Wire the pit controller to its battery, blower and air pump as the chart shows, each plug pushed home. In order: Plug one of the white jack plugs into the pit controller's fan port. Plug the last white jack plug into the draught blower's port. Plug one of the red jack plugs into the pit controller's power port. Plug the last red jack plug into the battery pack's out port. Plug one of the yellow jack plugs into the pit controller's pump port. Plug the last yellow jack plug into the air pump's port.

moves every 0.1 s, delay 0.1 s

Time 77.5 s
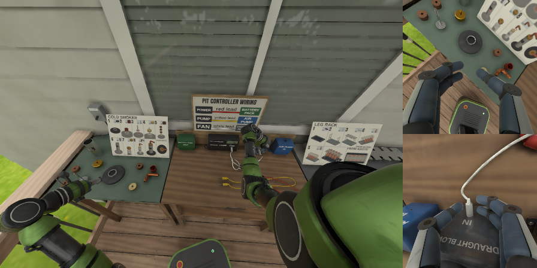C546 R601688388524597497403525505024t500479646i512520647m488520647e555645306 L376647316476582553582488556023t500520645i512480647m488480647e428658235 E483546

R488473478502486502500
R485475475503480502500
R481481474503477502500
R479488473503476503500
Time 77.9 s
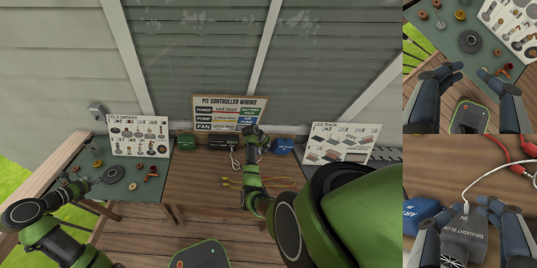C546 R597680382523597503403523490024t500479646i512520647m488520647e554650298 L376647316476582553582488556023t500520645i512480647m488480647e428658236 E483546

R478495474502476503500
R477501475502475503500
R476504475500475503500
R474506475499475503500
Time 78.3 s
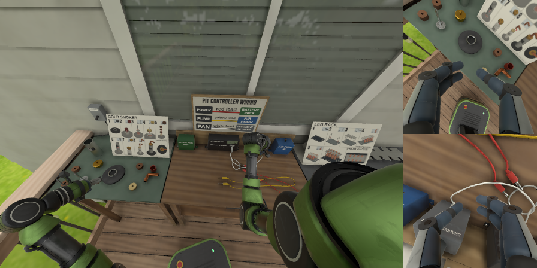C546 R590679375517598511409520464024t500479646i512520647m488520647e551656283 L376647316476582553582488556023t500520645i512480647m488480647e428658236 E483546

R474507476497476504500
R474509476496476504500
R475510478494476504500
R476512479493477504500
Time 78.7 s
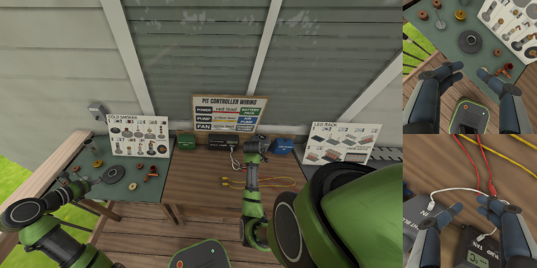C546 R581682367510599512421515440024t500479646i512520647m488520647e549658271 L376647316476582553582488556023t500520645i512480647m488480647e428658236 E483546

R479513482493478504500
R482514486493479504500
R487516491493481504500
R491515496494484503500
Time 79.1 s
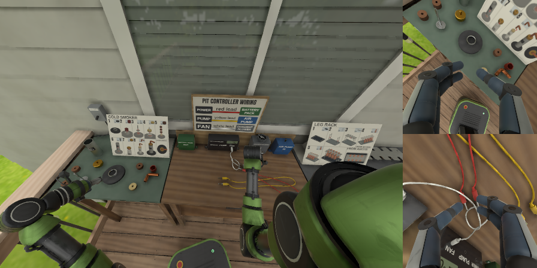C546 R574686362504600506439507421024t500479646i512520647m488520647e548659264 L376647316476582553582488556023t500520645i512480647m488480647e428658236 E483546

R495513499495488503500
R498510500497491502500
R500506500
hold
